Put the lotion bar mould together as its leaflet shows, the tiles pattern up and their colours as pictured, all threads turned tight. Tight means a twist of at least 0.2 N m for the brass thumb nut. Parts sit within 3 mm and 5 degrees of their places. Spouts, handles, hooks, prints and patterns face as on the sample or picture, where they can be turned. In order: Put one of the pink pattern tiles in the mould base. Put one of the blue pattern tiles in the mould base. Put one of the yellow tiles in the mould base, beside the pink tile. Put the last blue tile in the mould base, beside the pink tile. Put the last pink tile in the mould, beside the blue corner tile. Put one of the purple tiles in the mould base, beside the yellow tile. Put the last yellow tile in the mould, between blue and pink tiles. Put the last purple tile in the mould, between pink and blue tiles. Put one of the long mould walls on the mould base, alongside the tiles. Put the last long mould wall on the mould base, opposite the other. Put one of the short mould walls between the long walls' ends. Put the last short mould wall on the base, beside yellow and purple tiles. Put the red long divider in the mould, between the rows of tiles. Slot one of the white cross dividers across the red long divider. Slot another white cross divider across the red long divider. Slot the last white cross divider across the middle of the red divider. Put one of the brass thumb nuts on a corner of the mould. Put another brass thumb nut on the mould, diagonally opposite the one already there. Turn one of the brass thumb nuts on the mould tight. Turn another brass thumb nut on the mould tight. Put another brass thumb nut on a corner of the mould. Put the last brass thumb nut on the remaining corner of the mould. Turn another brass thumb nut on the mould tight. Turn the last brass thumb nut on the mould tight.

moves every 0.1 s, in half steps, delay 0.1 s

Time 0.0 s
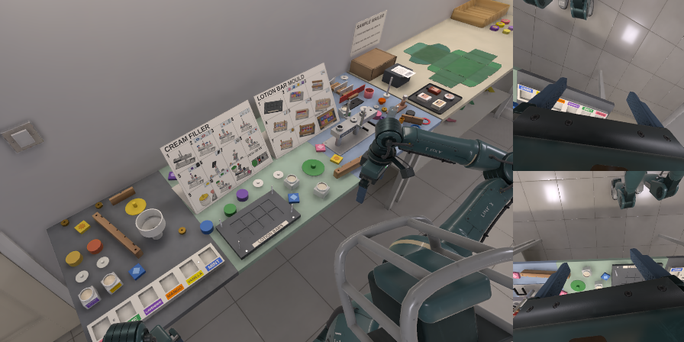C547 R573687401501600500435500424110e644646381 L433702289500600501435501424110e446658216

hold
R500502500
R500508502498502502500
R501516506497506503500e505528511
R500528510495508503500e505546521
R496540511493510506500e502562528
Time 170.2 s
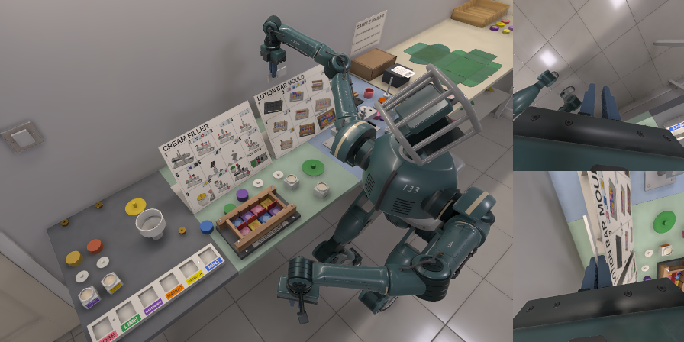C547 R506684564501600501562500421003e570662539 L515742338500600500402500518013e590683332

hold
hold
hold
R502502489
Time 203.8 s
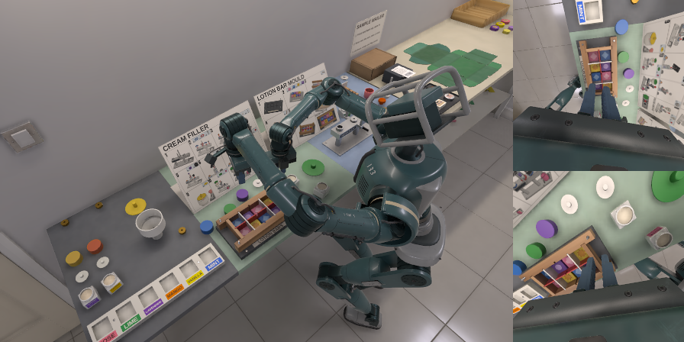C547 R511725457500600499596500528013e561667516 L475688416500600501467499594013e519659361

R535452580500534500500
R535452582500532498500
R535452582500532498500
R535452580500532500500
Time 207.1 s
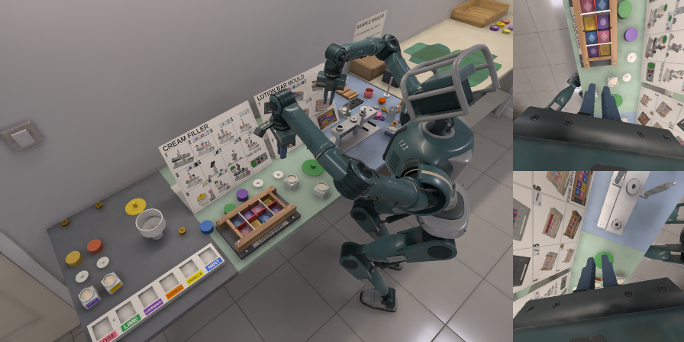C547 R562699528500600500594500467013e624659569 L508688442500600501466499594013e553659388

hold
hold
hold
R507502511500504500508
R514506524500508500500
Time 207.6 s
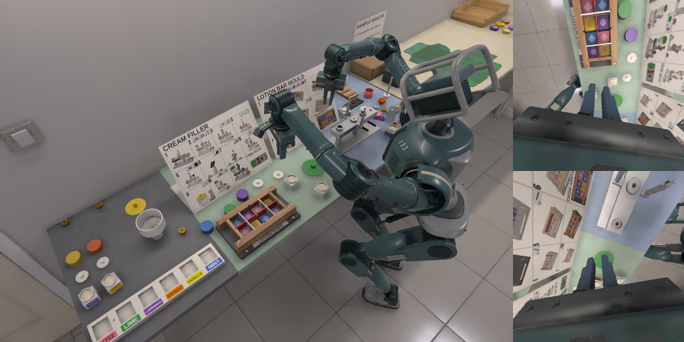C547 R562699528500600500594500466014e624660569 L508688442500600501466499594013e553659387

R524510544500514500500
R537516561500520500500
R545520578500524500500
R551520589500526500500
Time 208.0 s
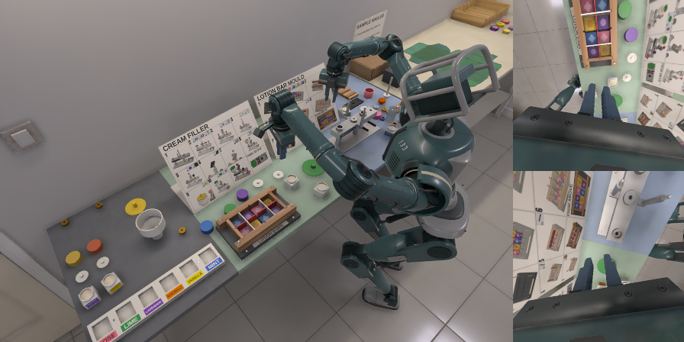C547 R569702539499600500589501455021e635664577 L508688442500600501466499594013e553659387

R552520591500528498500
R551522589500528498500
R551524589500528498500
R551522589502528500500e566536520
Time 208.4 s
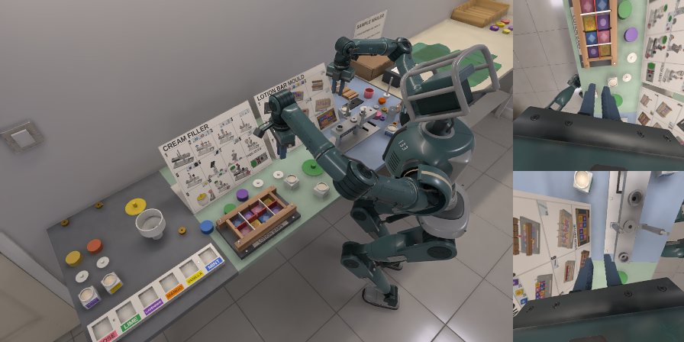C547 R580707559500600499578500437021e650673585 L508688442500600501466499594013e553659387

R549524589502526500500e561534515
R547526590500522498500
R541532591500516498500
R536536592502510500500
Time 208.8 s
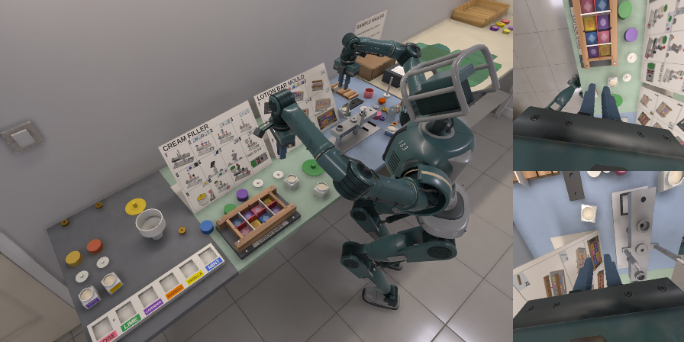C547 R590712579500600499565499424021e662682588 L508688442500600501466499594013e553659387

R530540594
R526542595
R525542593500500500500
R525542591
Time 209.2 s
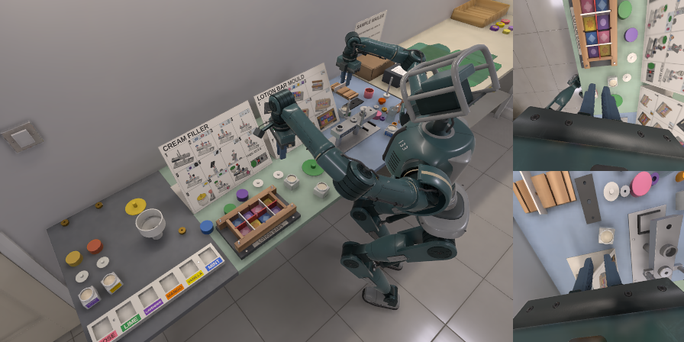C547 R597721600500600499562499422021e668689589 L508688442500600501466499594013e553659387

R523542593
R521542592e496502501
R515542593e484494502
R507538593
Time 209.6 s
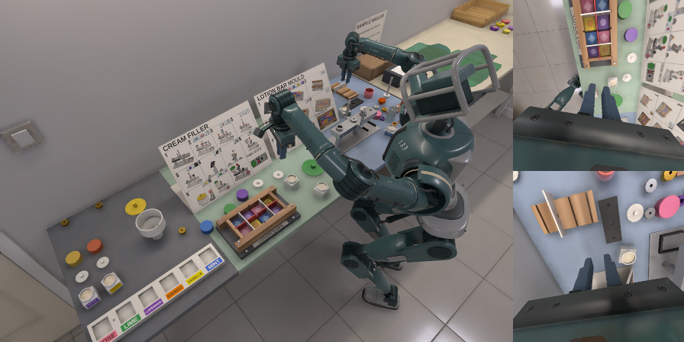C547 R602731621500600499562499422021e667690589 L508688442500600501466499594013e553659388

R498538589
R492538580
R490534562
R489530543
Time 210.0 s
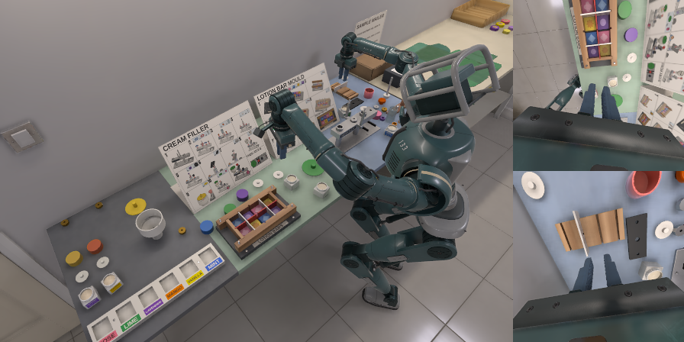C547 R602740640501600499562499422021e656689589 L508688442500600501466499594013e553659387

R491522525
R496512509
R498504502
R498502500
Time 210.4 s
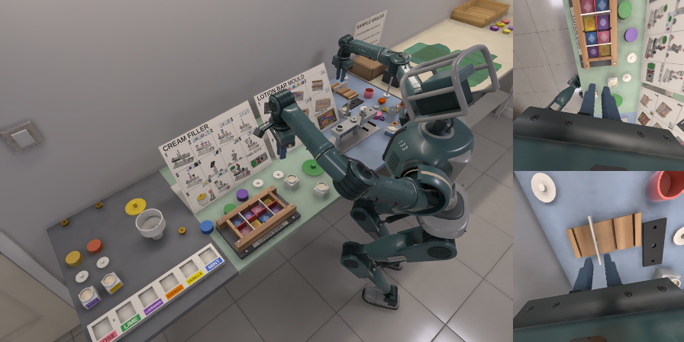C547 R601744644500600499562499422021e652690589 L508688442500600501466499594013e553659387

hold
hold
hold
hold
R500506500
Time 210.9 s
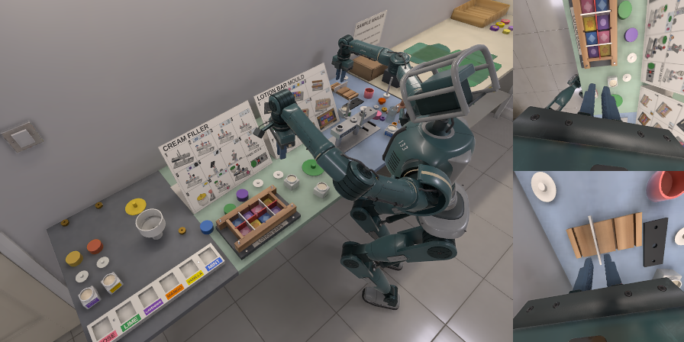C547 R601744644500600500562500422021e652690589 L508688442500600501466499594013e553659388

R500512500500502500500
R500522500
R498530500
R498536500
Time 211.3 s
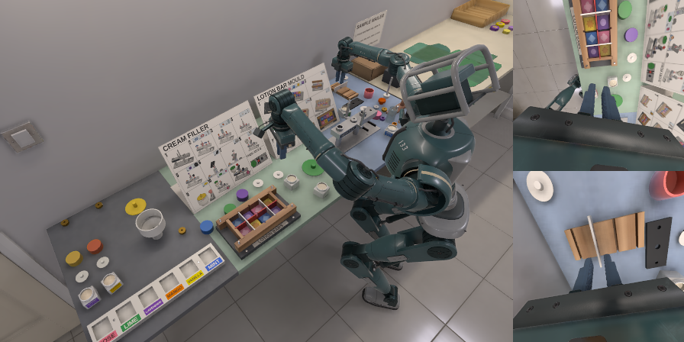C547 R601749644500600500562499421021e652692590 L508688442500600501466499594013e553659388

R498538500
R500532500500502500500
R500524500
R500518500
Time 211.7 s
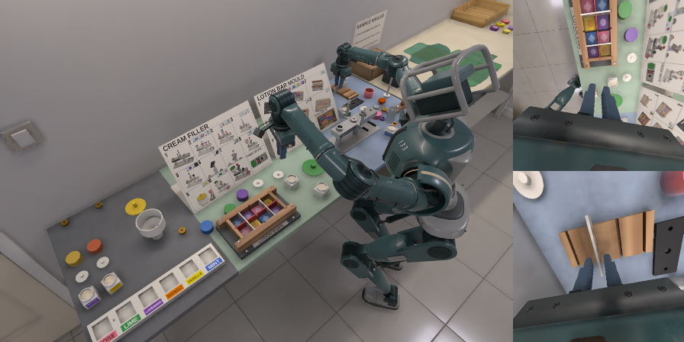C547 R601756644500600500561499421021e651694590 L508688442500600501466499594013e553659388

R500512500
hold
hold
hold
R500500500500500500479
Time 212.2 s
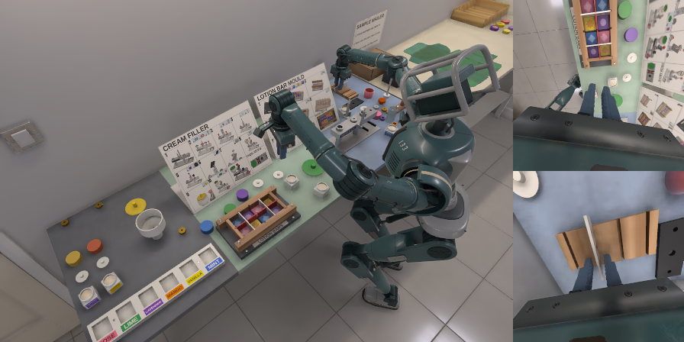C547 R601757644500600500561500421021e651695590 L508688442500600501466499594013e553659388

hold
hold
hold
hold
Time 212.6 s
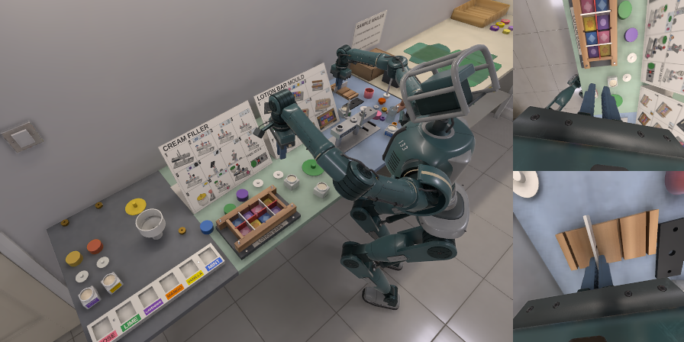C547 R601757644500600500561500421003e651695590 L508688442500600501466499594013e553659388

hold
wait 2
R500492500
R500482500
R502468500
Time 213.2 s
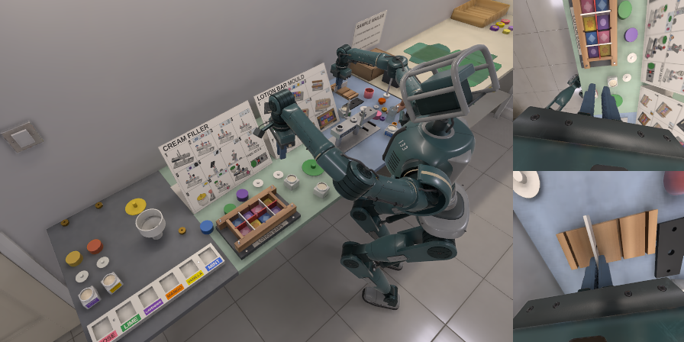C547 R601755644500600500561499421003e652694590 L508688442500600501466499594013e553659388

R501456496
R503444485500496500500
R508436473500494500500
R513434456500492500500
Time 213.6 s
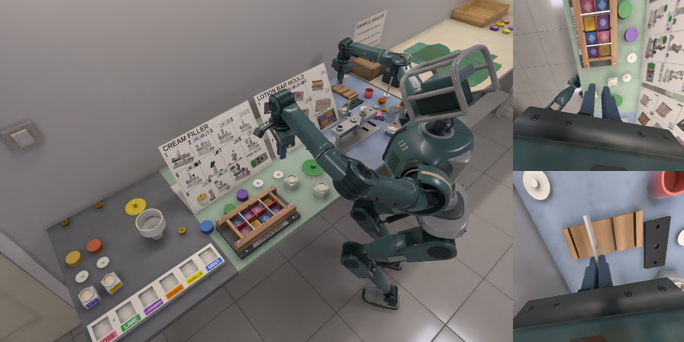C547 R602743641500600500563500422003e656691590 L508688442500600501466499594013e553659388

R515436441500488500500
R513438429498488500500e549494497
R509438422498490498500e540492495
R500442420500492498500
